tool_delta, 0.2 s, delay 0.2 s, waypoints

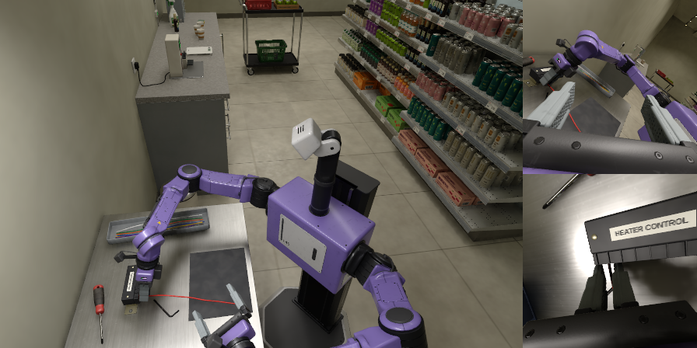R -365 995 582, -17 93 -31, -14 29 95, 14. L -103 773 431, -49 7 87, 79 -40 48, 94. Base. Camera 1044, 1 63 77, 100 -2 0

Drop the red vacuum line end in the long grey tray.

R500500499500500500486 L500500500 B500500501
